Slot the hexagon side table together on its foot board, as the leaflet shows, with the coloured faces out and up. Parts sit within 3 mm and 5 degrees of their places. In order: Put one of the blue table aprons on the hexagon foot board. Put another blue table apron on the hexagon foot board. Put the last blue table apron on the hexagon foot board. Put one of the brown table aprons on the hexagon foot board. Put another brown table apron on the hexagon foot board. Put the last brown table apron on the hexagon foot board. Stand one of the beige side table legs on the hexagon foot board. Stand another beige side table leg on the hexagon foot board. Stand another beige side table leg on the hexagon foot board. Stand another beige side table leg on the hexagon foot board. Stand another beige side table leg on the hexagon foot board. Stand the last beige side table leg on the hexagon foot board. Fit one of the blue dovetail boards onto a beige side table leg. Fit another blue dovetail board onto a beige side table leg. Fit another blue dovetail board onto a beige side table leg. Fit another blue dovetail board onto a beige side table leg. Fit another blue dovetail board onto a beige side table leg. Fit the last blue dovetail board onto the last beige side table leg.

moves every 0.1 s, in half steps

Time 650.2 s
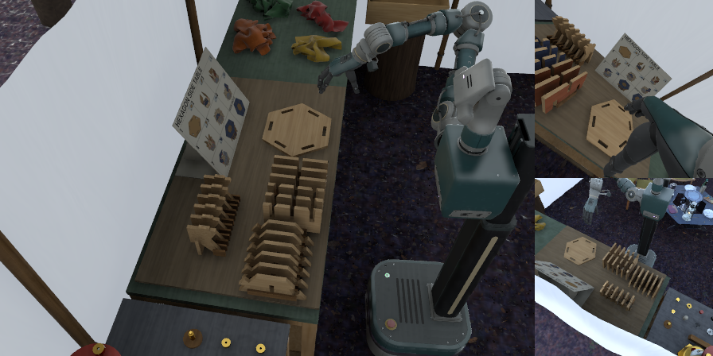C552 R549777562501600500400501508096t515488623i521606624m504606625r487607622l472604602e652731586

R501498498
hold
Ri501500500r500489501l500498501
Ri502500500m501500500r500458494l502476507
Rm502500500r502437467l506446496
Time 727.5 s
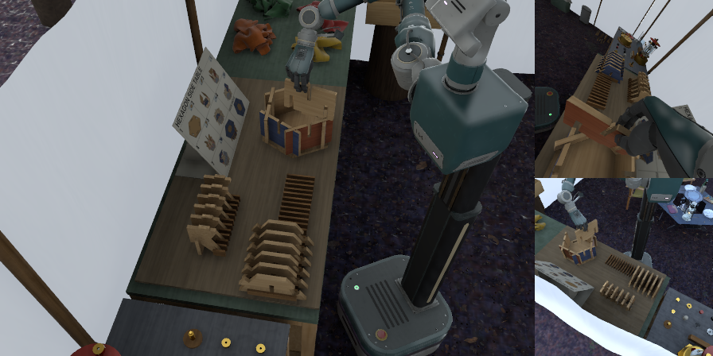C552 R521776570504600497456499410007t515535625i524556626m506557625r490543556l478542551e598691586

R528500635501528498500
R527502632501526498500
R524504630499524498500e502536506
R522510614499518498500e492546508
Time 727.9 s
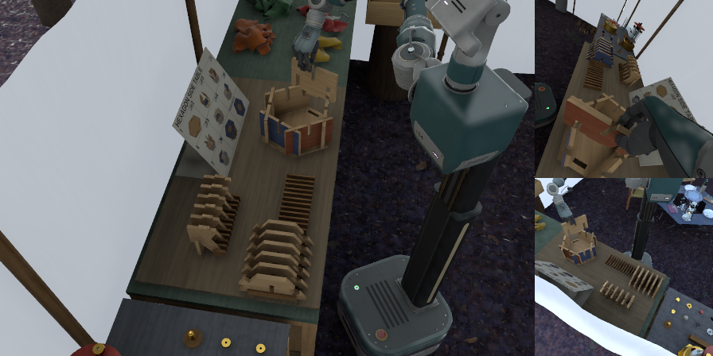C552 R526777597504600496440499420007t515535625i524556626m506557625r490543556l478542551e602695587

R517520588501512498500e482544509
R510522553502506499500e481536507
R504520524e485532506
R502512506502500499500e490520503
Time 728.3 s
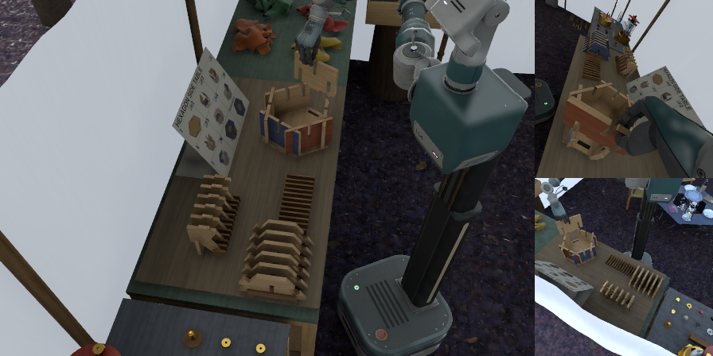C552 R528781607504600496437499422007t515535625i524556626m506557625r490543556l478542551e601702588

Re490512503
hold
hold
hold
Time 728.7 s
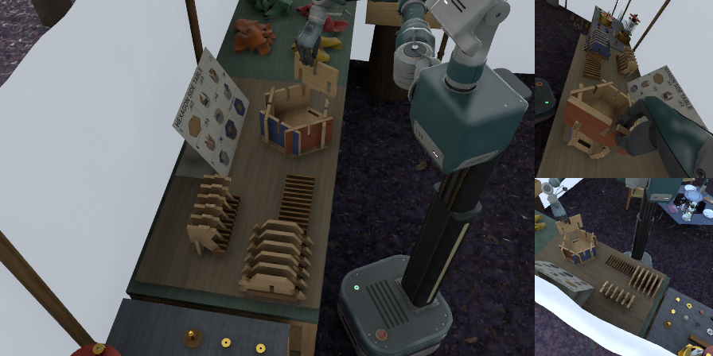C552 R528782607505600496437500422007t515535625i524556626m506557625r490543556l478542551e601703588

hold
hold
R498498494
R497498495
hold
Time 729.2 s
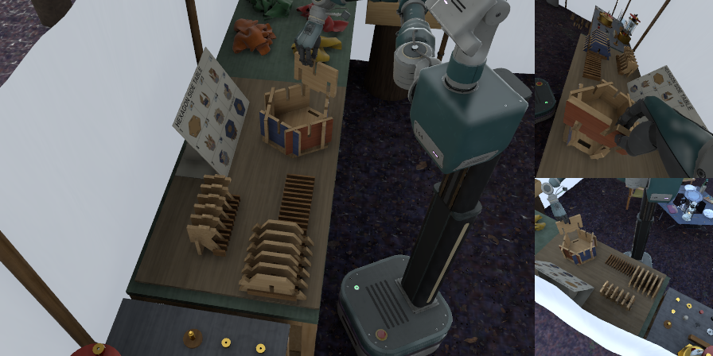C552 R528782607505600496437500422007t515535625i524556626m506557625r490543556l478542551e601703588

hold
hold
hold
R501500496
R500504494
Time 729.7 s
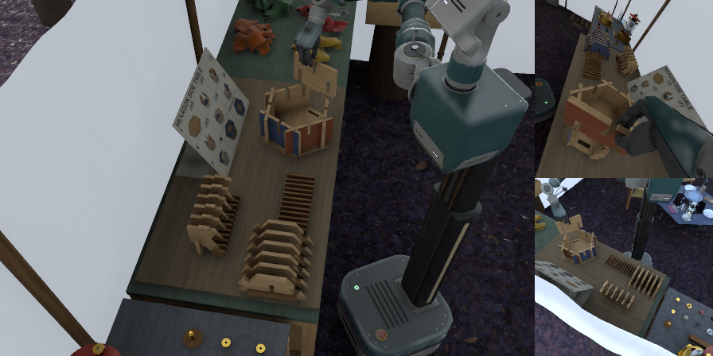C552 R528782607505600496437500422007t515535625i524556626m506557625r490543556l478542551e601703588

R500506494501502498500
R500508494
R500510494501502498500
R500510494
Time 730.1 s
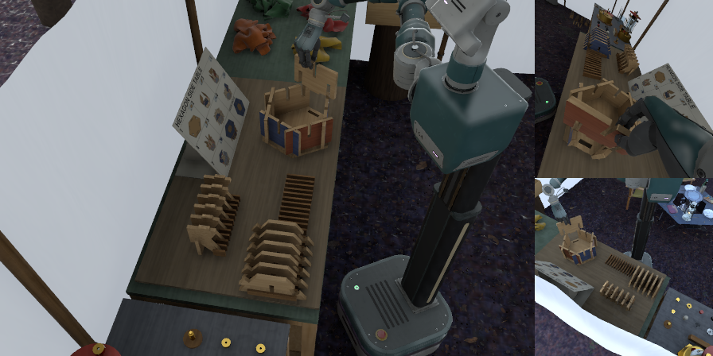C552 R528784606506600497436501423007t515535625i524556626m506557625r490543556l478542551e601703588

R501510496
R501510496
R499510496
R499510496
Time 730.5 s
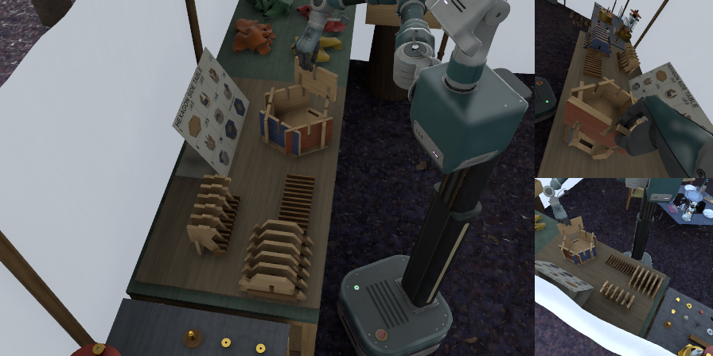C552 R528786606506600497436502423007t515535625i524556626m506557625r490543556l478542551e600704588

R499508498
R501506498
hold
R501500496
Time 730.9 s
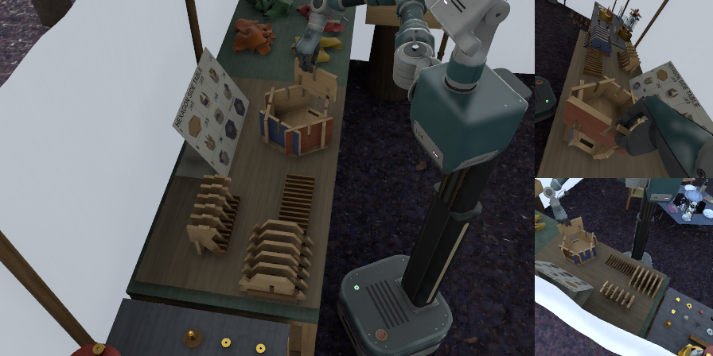C552 R528788606506600497436502423007t515535625i524556626m506557625r490543556l478542551e600705588

hold
Rm499493497
hold
R499500498
R501506496
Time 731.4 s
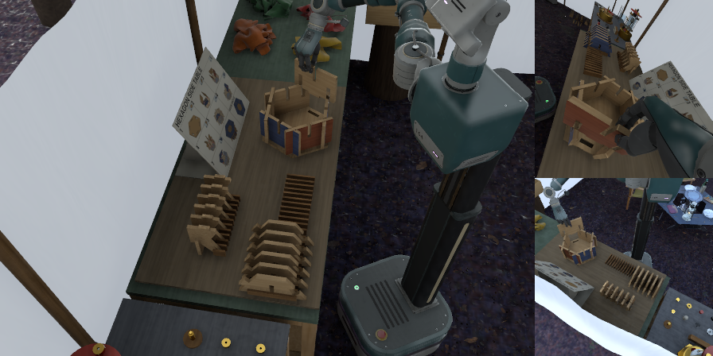C552 R528788606506600497436502423007t515535625i524556626m506557625r490543556l478542551e600705588

R501516496
R501530496500502500500
R499540498
R499548498e482536501
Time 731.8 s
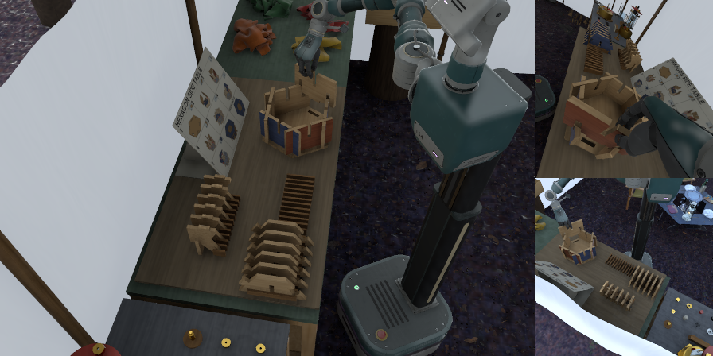C552 R528795606506600497435501424007t515535625i524556626m506557625r490543556l478542551e598708588

R498548499e484544500
R499550496e480544501
R501550498e483542498
R501548498e483548498
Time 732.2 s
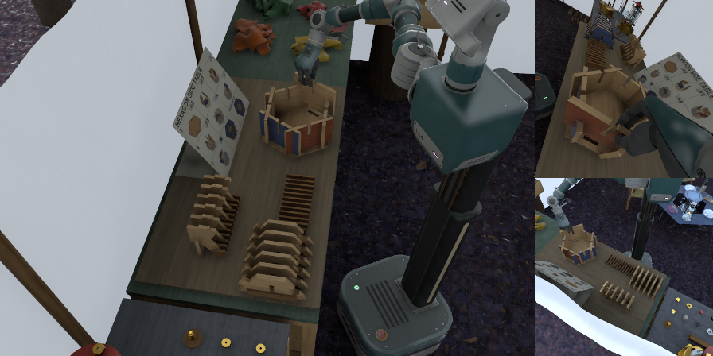C552 R528806606506600497435501424007t515535625i524556626m506557625r490543556l478542551e596715588

R499546496e486554495
R499540496e490552492
R501530496e490544494
R501520496e492534494
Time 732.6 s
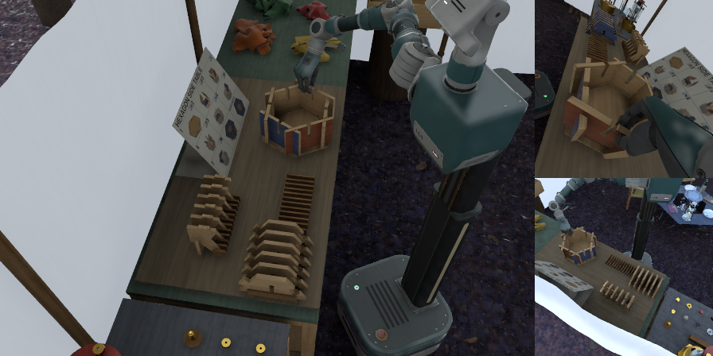C552 R528814606506600497436501424007t515535624i524556626m506557625r490543556l478542551e595724587

R501514498e491526496
R501508498
R501504498
Ri497488495
R501500496
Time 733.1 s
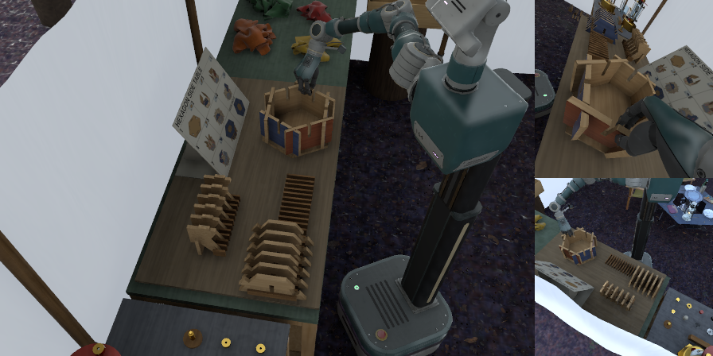C552 R528815606506600497435501424007t515535624i523556626m506557625r490543556l478542551e595727586

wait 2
Rt502517494i498490496m500494497
Rt501507498i499496499m500497499
R499490496t500499500i500501500m500501500
R499476496t500499500i500501500
R499450496t500499500i500502500m500502500
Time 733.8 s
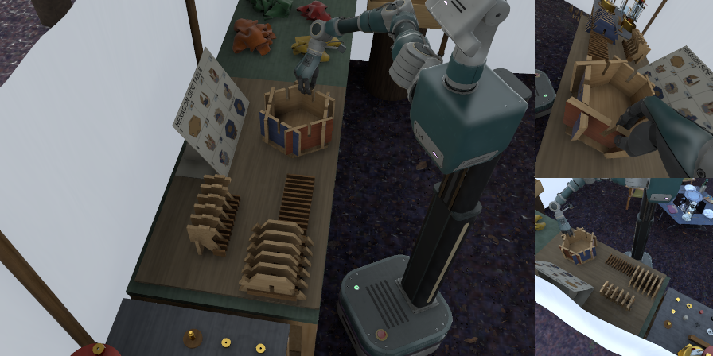C552 R528814606506600497435502424010t515532625i523558626m506558625r490543556l478542551e596726586

R497428488500498500500t500498500i500502500m500502500
R482420457500496500500t500496500i500505500m500504500
R460428422500494500500t500495500i500508500m500507500r500497503l500500503
R442454393501492502500r500498506l501498505
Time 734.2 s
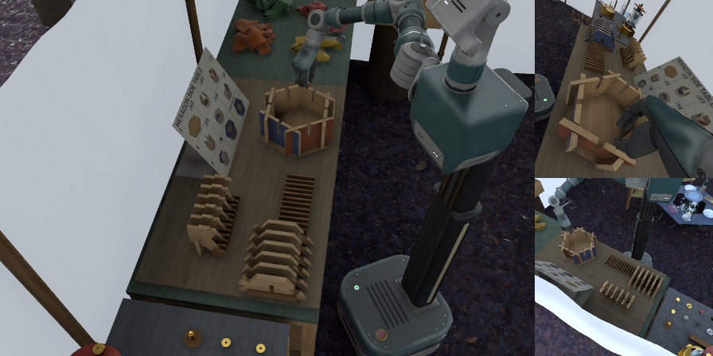C552 R525800599506600497437502422019t515529625i523563626m506563625r490542556l478542552e601719587

R435480381501490502500t500501500i500501500m500501500r500499505l501498506
R431494375501488502500t500501500i500499500m501500500r500500503l500499503
R433498375500488500500r500500502l500500502
R433498375499488502500r500500502l500500502
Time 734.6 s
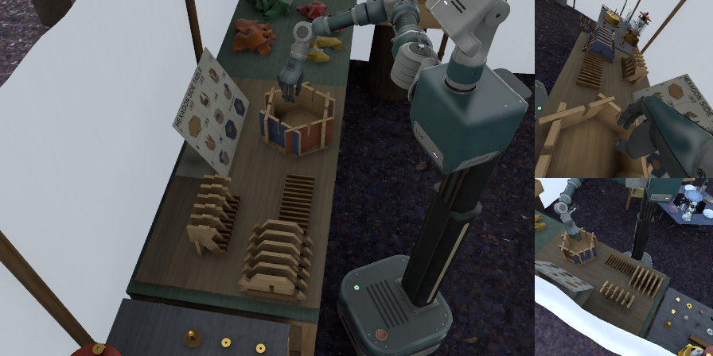C552 R511797575505600498443502418021t515529625i523565626m506565625r490540562l478540557e594716588

R436498376499488502500r500500502
R434498377501488502500r500500502
R434498377501486502500r500500502l501499501
R434498377501486502500r500500502
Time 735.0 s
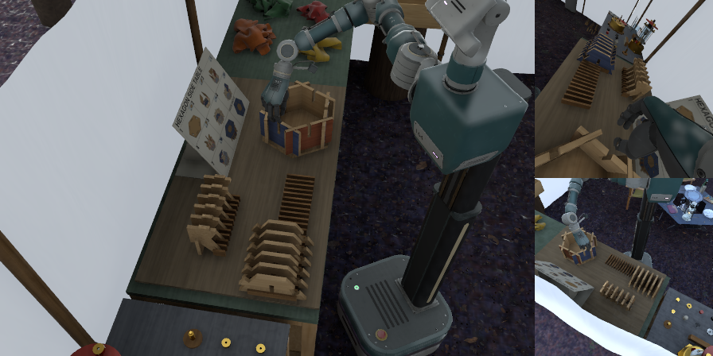C552 R498797551505600499451501413021t515529625i523565626m507565625r490540565l478540559e577713588

R436498376501486502500
R438498376501488502500
R438498376499486502500
R438498378499486504500
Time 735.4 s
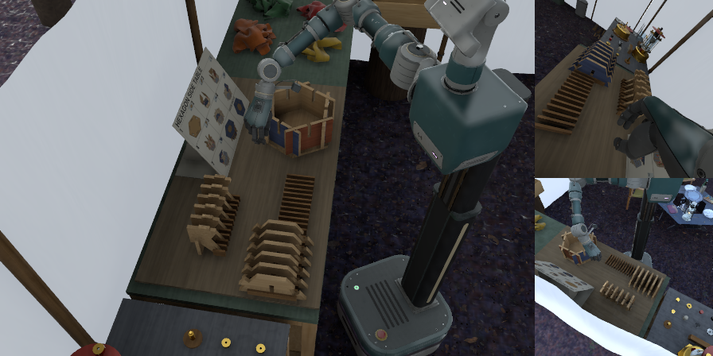C552 R485797526504600500460501409021t515529625i523565626m507565625r490540566l479539559e554710582

R436498378499486504500
R438496378501488502500
R438496378501488502500
R438496378499488502500
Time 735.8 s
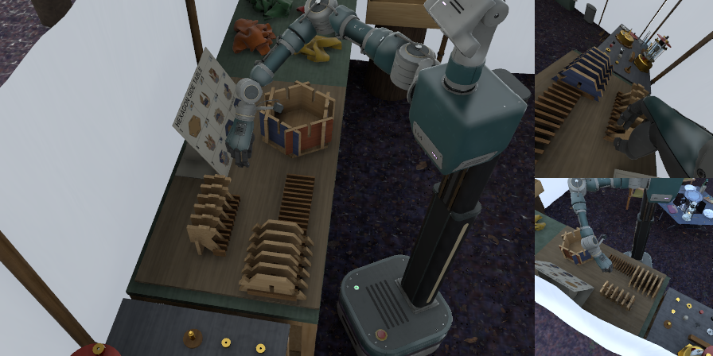C552 R471797502503600500468501405021t515529625i523565626m507565625r490540566l479539559e532709568

R438498378499488504500
R436498378499488504500e417510400
R436498378501488502500e423514390
R436498378501488502500e432520384
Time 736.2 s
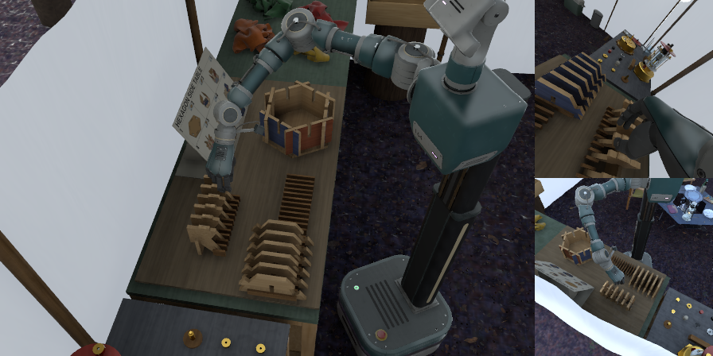C552 R458797477502600500477500403021t515529625i523565626m507565625r490540566l479539559e515711548

R439502380501490502500e443530381
R442510385499492504500e455538379
R447520396499494502500e467546376
R464530427501496502500e482548401
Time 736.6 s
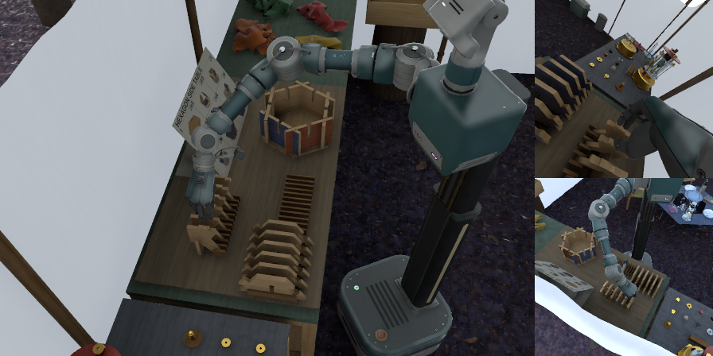C552 R445800454501600500483500401021t515529625i523565626m507565625r490540566l479539559e506717523

R481530460501498502500e493540436
R496520486
hold
hold
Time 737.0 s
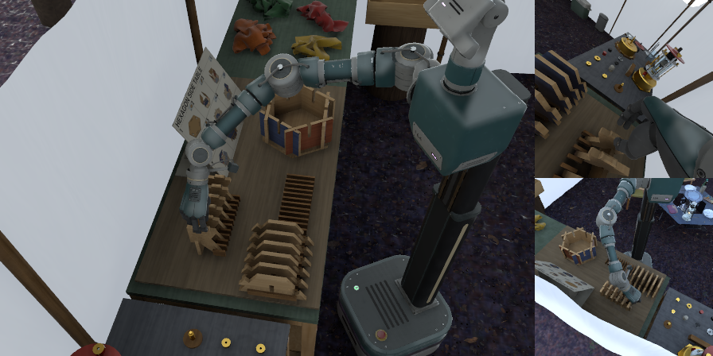C552 R442804449500600500484500401021t515529625i523565626m507565625r490540566l479539559e505722515

hold
hold
hold
hold
R507498502
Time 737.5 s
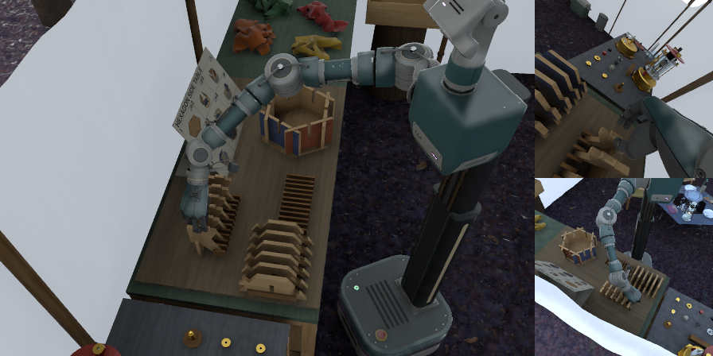C552 R442804449500600500484500401021t515529625i523565626m507565625r490540566l479539559e505722515

hold
hold
hold
R502504499
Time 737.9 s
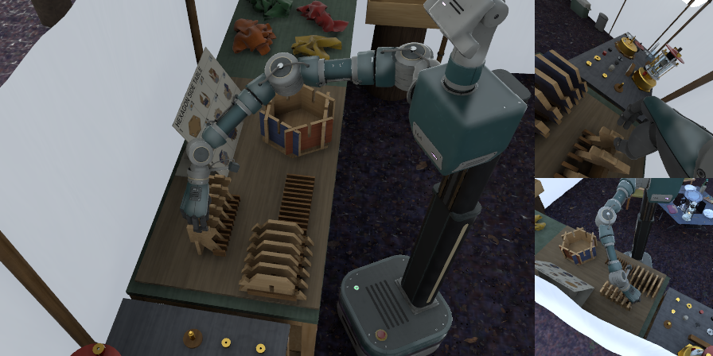C552 R443804449500600500484500401021t515529625i523565626m507565625r490540566l479539559e505722516

R500510500
R496524501
R496534501
R500536500
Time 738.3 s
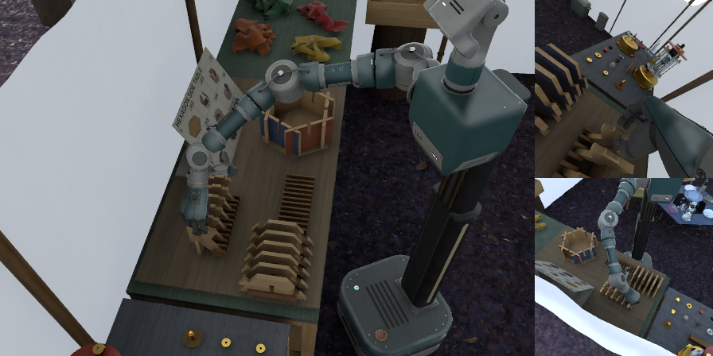C552 R441809449500600500484500401021t515529625i523565626m507565625r490540566l479539559e506726513

R502528499501500502500t500504500i500496500m500497500
R504518499t500506500i500493500m500495500
R504512499t500506500i500493500m500495500
Rt500506500i500493500m500495500
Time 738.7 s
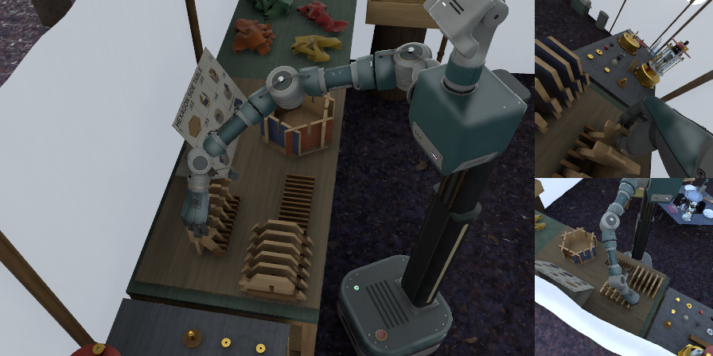C552 R441813450500600500484500401010t515534625i524558626m507560625r490540566l479539559e506729511

Rt500501499i500498499m500495500
Rm500495500
Rt501507498i499494498m499498499
Rt501515496i499492498m499497497r500500498l500500498
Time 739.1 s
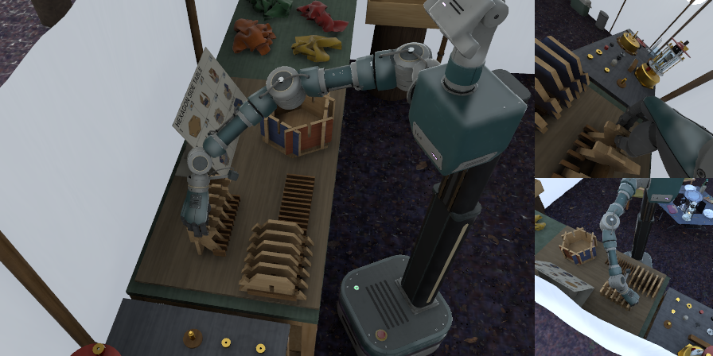C552 R441813449500600500484500401008t515533625i524556626m506557626r490540566l479539559e506730511

R504494501t502520494i499490497m499495496r500500497
R504486499i498490497m500493497r500500497l501500497
R504470499m500493497r500500497
R504454499r500500497l501501498
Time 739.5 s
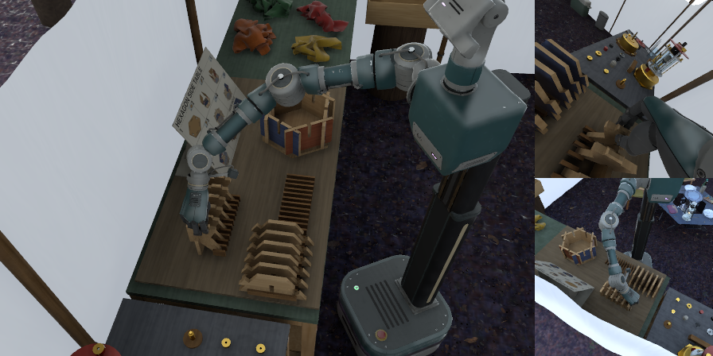C552 R441810450500600500484500401007t515535625i524556626m507558625r490540562l479539556e506728512

R504430499i498489496r500500497l500500498
R504404499
R504380499r500501497l500500498e493428527
R507366502e498420530
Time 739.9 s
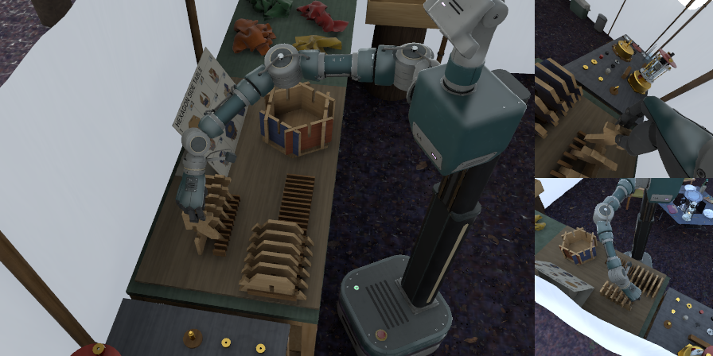C552 R441790450499600500484500401007t514535625i525556626m507558625r490541559l479540554e505717519

R521370517500502500500
R543390544500506500500t503518494i497490496r500501498l500501498
R568428575500512500500e539438608
R584462596499520498500e558452623
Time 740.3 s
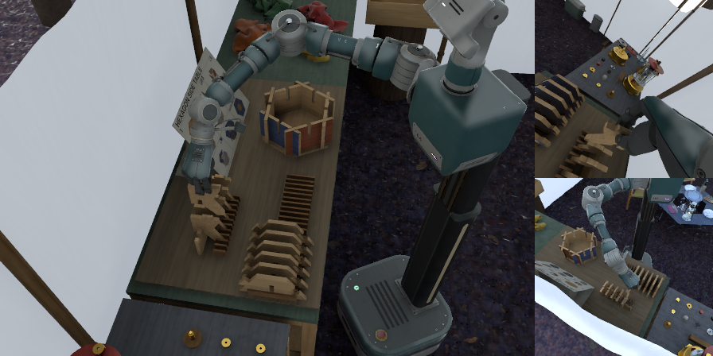C552 R450771460499600500478500403007t514535625i524556626m507558625r490542557l479541552e509701535

R594488603499526498500r499501499l500501499e570466624
R596498603499528498500e583490623
R597502600499530498500e594516620
R595502601501534498500e605536615
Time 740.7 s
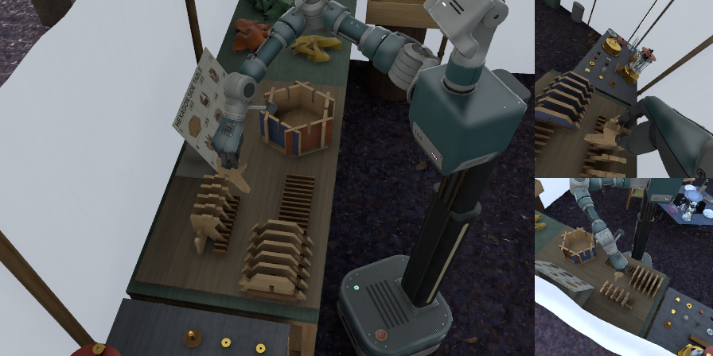C552 R469771482500600500458499409007t514535625i524556626m507558625r490542556l478542551e526698561

R594500603502536499500
R594498603502538499500
R596502603499538498500
R594500603499540498500
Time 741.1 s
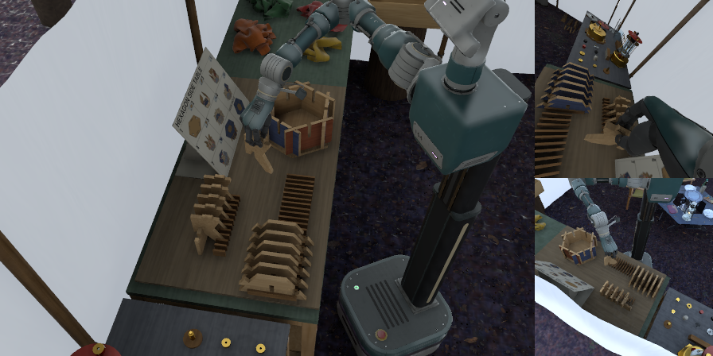C552 R487771503499600499436499423007t514535625i524556626m507558625r490542556l478542551e552708581

R592502604501538498500e667574551
R592500604502538499500
R594502603502536499500
R594502605501536498500e680550491
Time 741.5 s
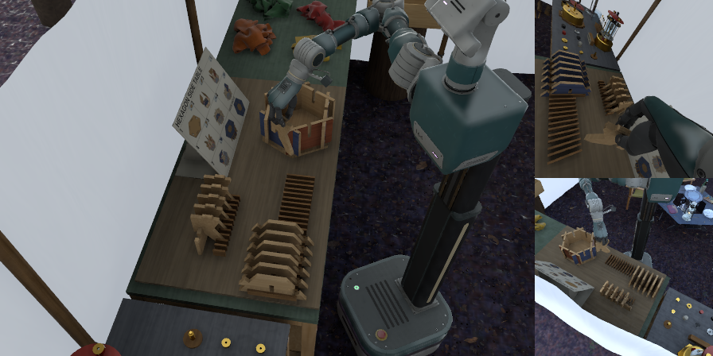C552 R505771524499600500418499443007t514535625i524556626m507558625r490542556l478542551e586722588

R593502608501532498500e675542472
R591504606501530498500t504518494m499492496r500501500e667524459
R587520599501526498500e645490455
R577546587501520498500e617440465
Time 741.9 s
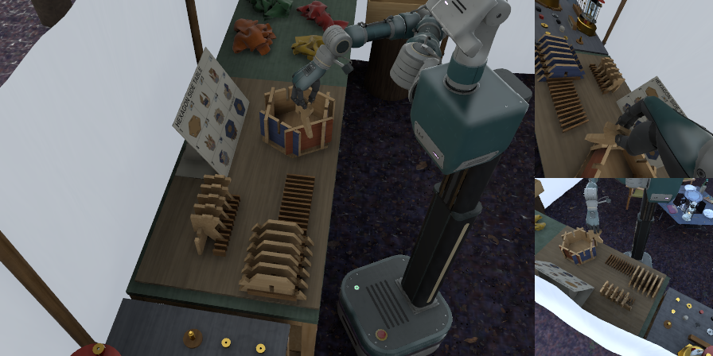C552 R523774545500600500408500460007t514535625i524556626m506558625r490543556l478542551e620727581

R554566564500514500500e568416482
R528574536e513422503
R507562511e479450514
R498542501e475470515
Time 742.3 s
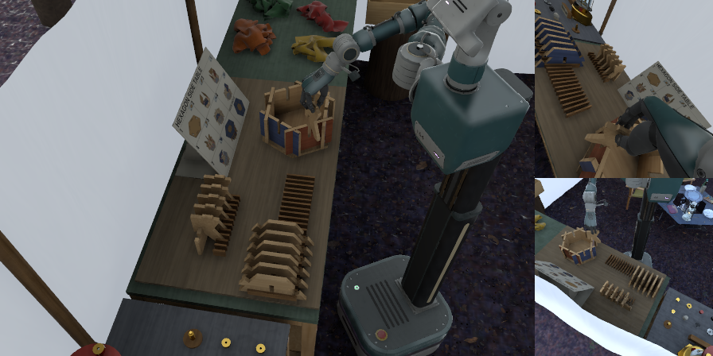C552 R529787552500600499407499464007t514535625i524556626m506558625r490543556l478542551e627713579

R499520496502500499500e484484509
R501506496
hold
hold
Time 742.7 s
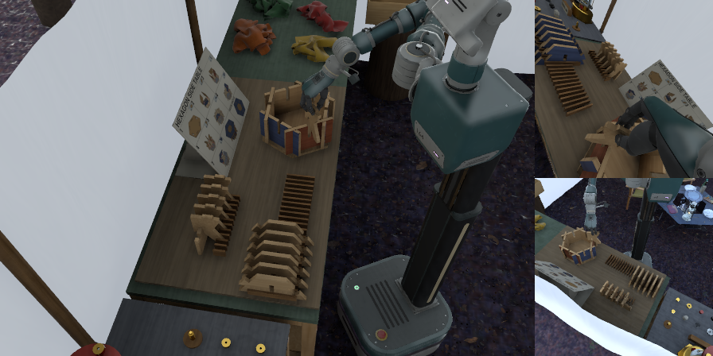C552 R529788552500600500407500464007t514535625i524556626m506558625r490543556l478542551e625711580

hold
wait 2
R497500495
R495500495
hold
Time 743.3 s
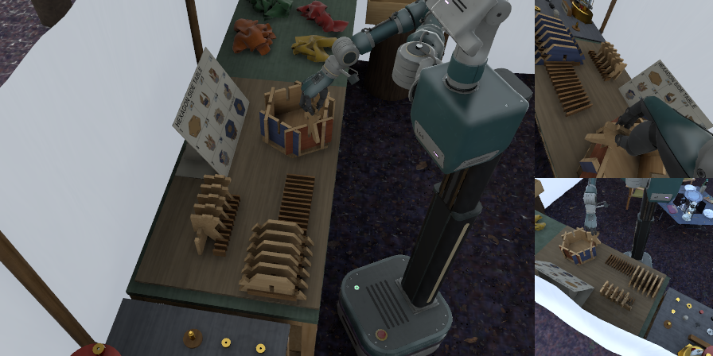C552 R528789551500600500407500464007t514535625i524556626m506558625r490543556l478542551e624711581

hold
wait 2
R499502496500502500500
R499504496500504500500e493492504
R498508499498508501500e491490505
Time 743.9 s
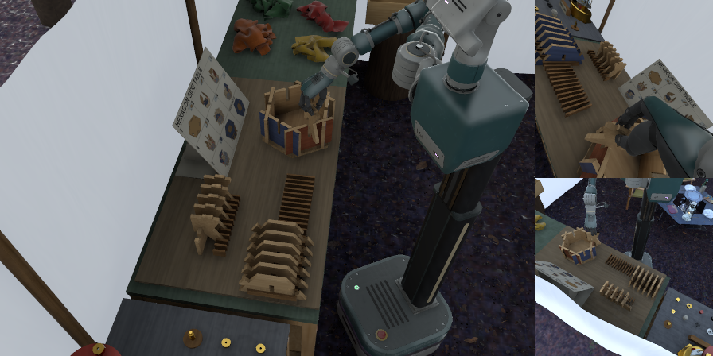C552 R528789551500600500406500466007t514535625i524556626m506558625r490543556l478542551e624711581

R498510499498510501500e495496503
R498512499498512501500e496504501
R497512497498510501500e492506502
R497510497e491498505
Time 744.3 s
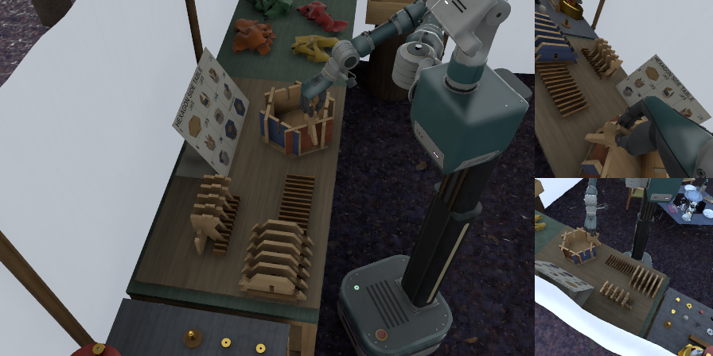C552 R528791552499600498404499473007t514535625i524556626m506558625r490543556l478542551e623711581

R499514496e489498505
R499510496e487492506
R499512496e489496505
R501512498e491494505
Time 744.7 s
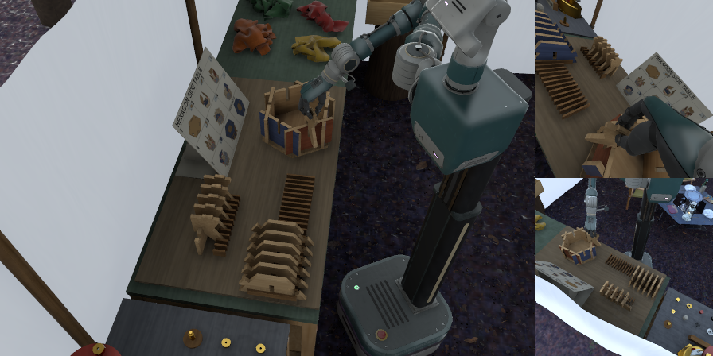C552 R527794552499600498404499473007t514535625i524556626m506558625r490543556l478542551e621710582

R499512498e489496505
R499512498t505518494i497489496
R499512496
R499510496
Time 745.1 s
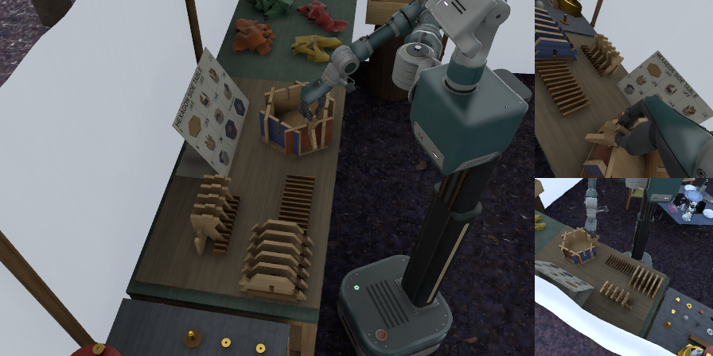C552 R528796552499600498404499473007t515535625i524556626m506558625r490543556l478542551e620711582

R499512496
R499512496
R499512496
R499508498
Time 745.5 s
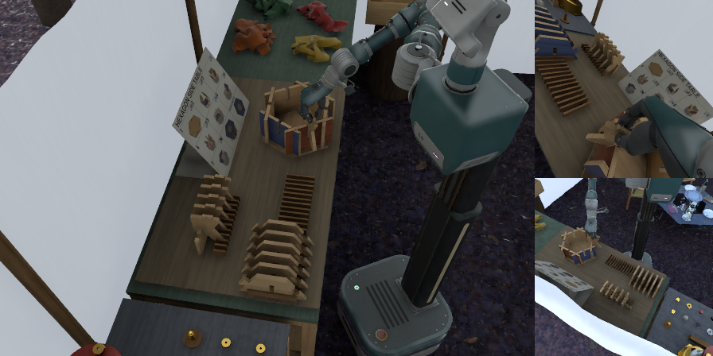C552 R527799552499600498404499473007t515535625i524556626m506557625r490543556l478542551e620712583

R501506498
hold
R499500496
hold
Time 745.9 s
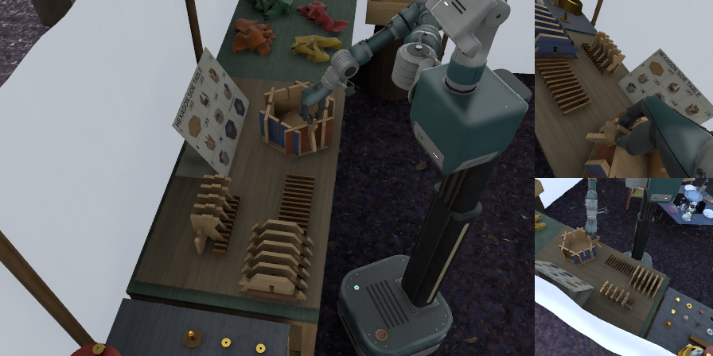C552 R528800552499600498404499473007t515535625i524556626m506557625r490543556l478542551e620713583

hold
R499504498
R499512498499498498500
R499524496499496498500
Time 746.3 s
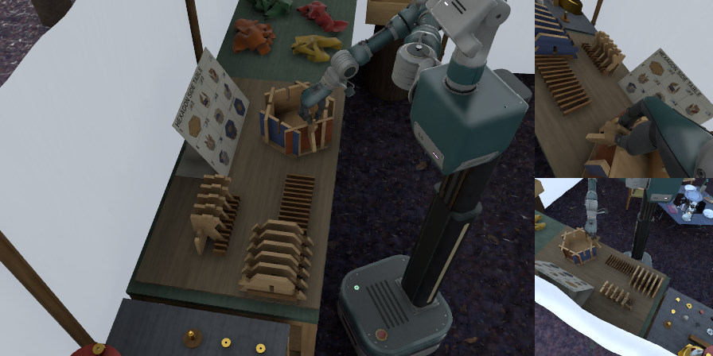C552 R528800552500600498404499473007t515535625i524556626m506557625r490543556l478542551e619713583

R497534497499494496500t503518494m500493497
R497540497
R499542498e485522504
R501534496
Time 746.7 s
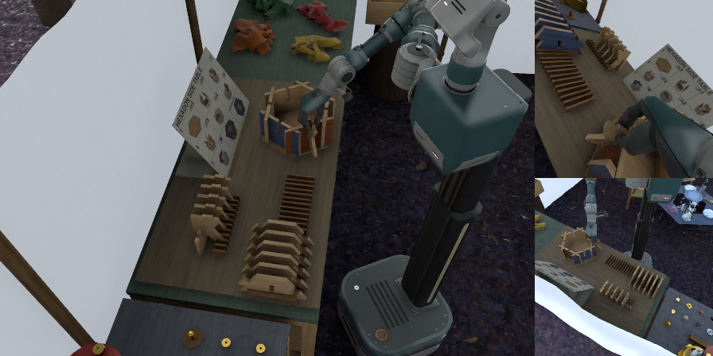C552 R527808552502600498405501470007t515535625i524556626m507557625r490543556l478542551e614715584

R501526496
R499518496
R499514496
R499510498
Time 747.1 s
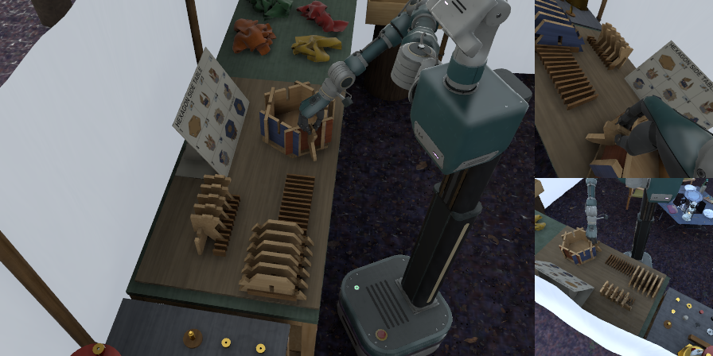C552 R527812552501600497405501470007t515535625i524556626m507557625r490543556l478542551e614719584

R499508498
hold
hold
Rt502514496i498492497m499495498
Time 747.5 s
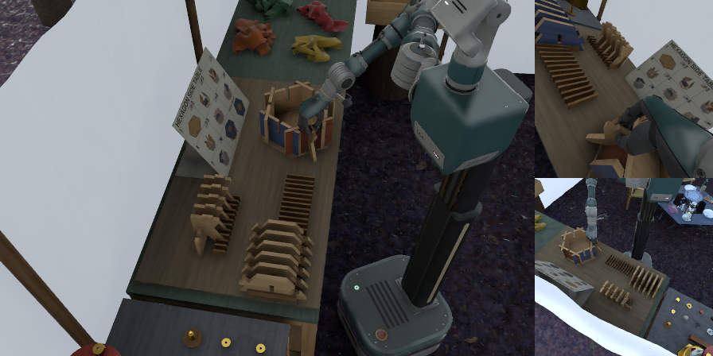C552 R527813552501600498405500470007t515535625i524556626m507557625r490543556l478542551e614719584

R499500498t501505499i499497499m500498499
R499492498t500499500i500501500m500501500
R499478496t500499500i500501500
R498452492500498500500t500499500i500502500m500502500
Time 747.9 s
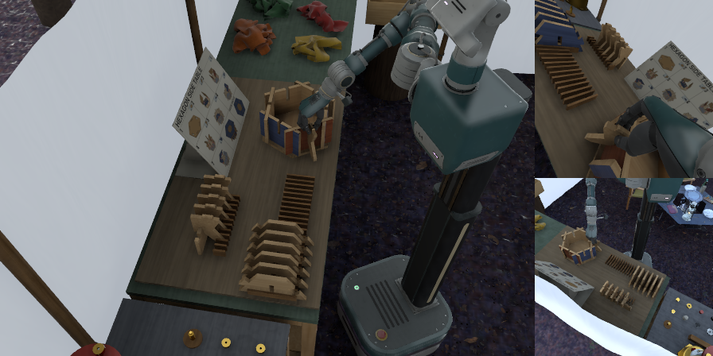C552 R527811552501600498405501470011t515532625i524558626m507559625r490543556l478542551e614718584

R490432484500496500500t500498500i500502500m500502500e497456505
R463432456500488500500t500495500i500507500m500506500r500499501l500499501e468472513
R435444426500478500500t500494499i500509499m500507500r500500503e427498520
R414468405502470499500t501497499i500506499r500499504l501498505e384512525
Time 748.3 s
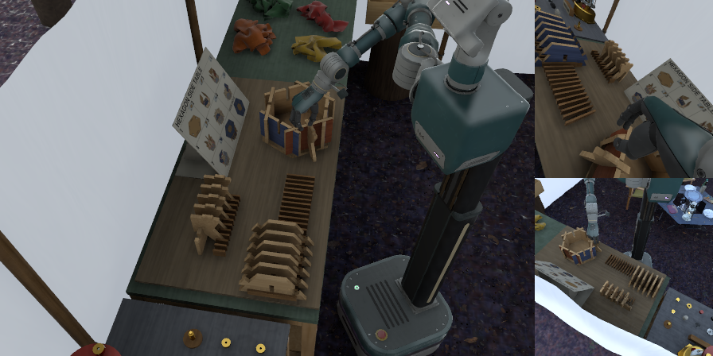C552 R519798542501600498408500460023t515527625i524565626m507565625r490542558l478540552e608713586

R405486399502468499500t501501499i500500499m499500500r500498507l501499504e354508520
R406498395500466500500i500499500m499499500e328486509
R408498394501464502500t500501500r500499504l500500502e322474492
R409500394501462502500r500500502e329480473
